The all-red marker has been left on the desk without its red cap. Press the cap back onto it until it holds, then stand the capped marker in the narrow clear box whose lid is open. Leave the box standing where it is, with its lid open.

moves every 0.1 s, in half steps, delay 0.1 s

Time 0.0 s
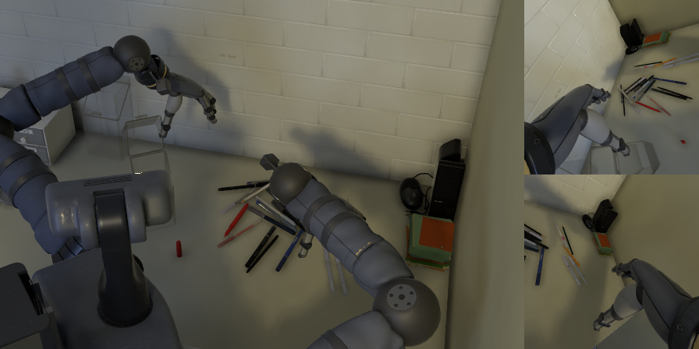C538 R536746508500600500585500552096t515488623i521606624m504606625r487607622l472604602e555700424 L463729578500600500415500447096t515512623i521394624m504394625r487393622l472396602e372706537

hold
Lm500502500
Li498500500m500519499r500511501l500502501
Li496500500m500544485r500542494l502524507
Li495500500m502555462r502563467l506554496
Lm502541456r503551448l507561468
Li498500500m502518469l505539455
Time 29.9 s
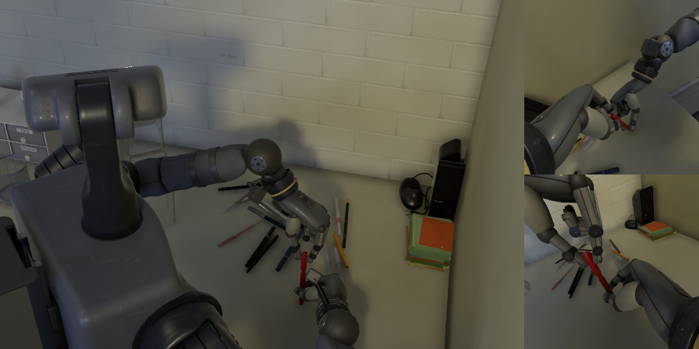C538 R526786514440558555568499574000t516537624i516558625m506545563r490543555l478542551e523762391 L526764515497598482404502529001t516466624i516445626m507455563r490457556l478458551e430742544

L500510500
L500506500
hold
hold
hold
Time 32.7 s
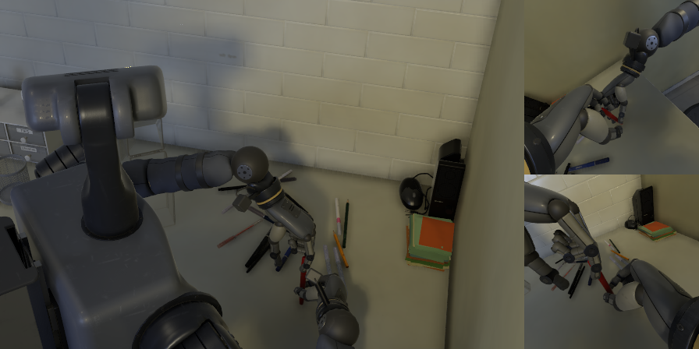C538 R526786514440558555568499574000t516538624i516558625m506545563r490543555l478542551e523762391 L518766513495598483404500529021t515479624i515428625m507457574r490460566l478461559e424741544

hold
hold
hold
L500508500
L500516500500498500500
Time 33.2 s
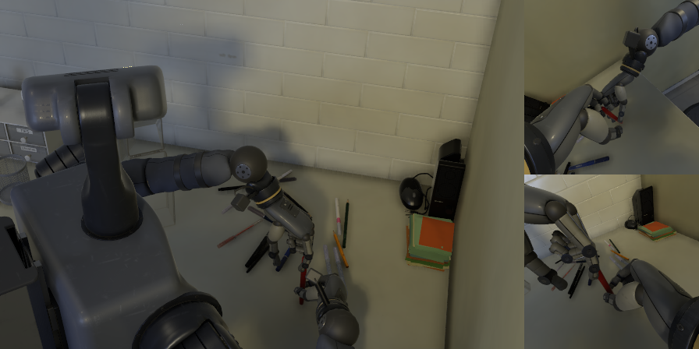C538 R526786514440558555568499574000t516537624i516558625m506545563r490543555l478542551e523762391 L518767513495598483404500529021t515479624i515428625m507457574r490460566l478461559e423741544

L500518500
L500518500
L500524500
L498532501m499499501
L496538501
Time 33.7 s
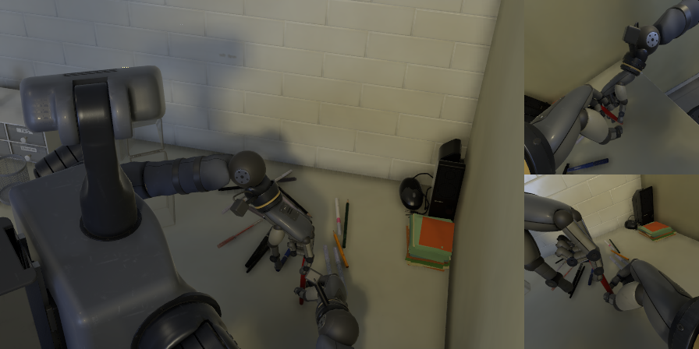C538 R526786514440558555568499574000t516538624i516558625m506545563r490543555l478542551e523762391 L519769513498599484404503529021t515479624i515428625m507457573r490460566l478461559e422742543

L496544501
hold
Lm500500503
hold
Lm500500504
L491540501
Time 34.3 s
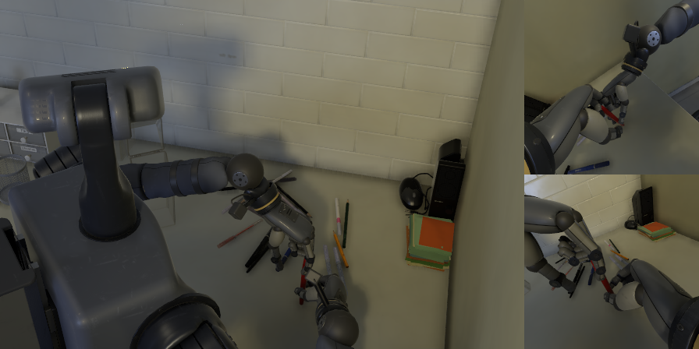C538 R526786514440558555568499574000t515539624i516559625m506545563r490543555l478542551e523762391 L519769513501599484404505528021t515479624i515428625m506457572r490460566l478461559e421742543

L491532501m501499505
L493520502
L495510503
L496500501
L498492499
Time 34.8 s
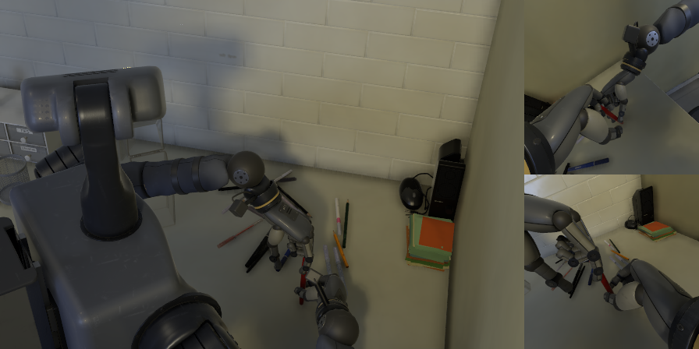C538 R526786514440558555568499574000t516538624i516559625m506545563r490543555l478542551e523762391 L518769513497599484404502529022t515479624i515428625m507456576r490460566l478461559e421742543

L502488499
R500502500t499510496 L518490495m500500499
L532494491502500501500m500500498
L530496497514500496500
L519496506525500493500m500501498
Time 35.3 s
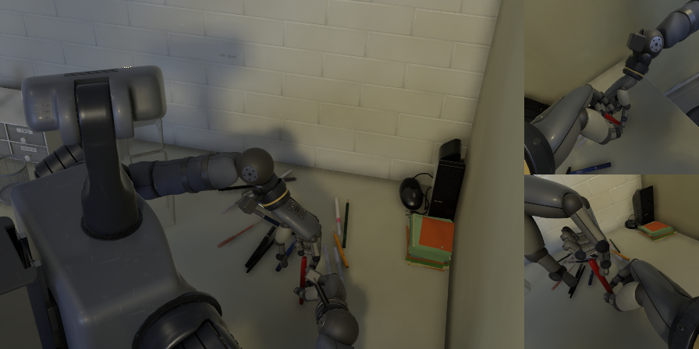C538 R526786514440558555568500574000t515538624i516558625m506545563r490543555l478542551e523762391 L522767512496599485404500529022t515479624i515428625m507456576r490460566l478461559e427742544

L512494510528500492500
L508496509526500491500
L505498506518500495500
L503500503m499500500
hold
